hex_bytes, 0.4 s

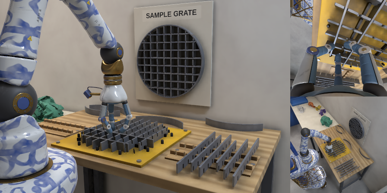R -107 275 921, 0 100 -1, 67 1 74, 31, tips 0 -20 147, 22 11 148, -23 11 148. Base. Camera 354, 0 18 98, 100 2 0

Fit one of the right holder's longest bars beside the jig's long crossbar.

380AE47EF7EA81CEADD618008008007F47F97F980B7FA7F4800800800
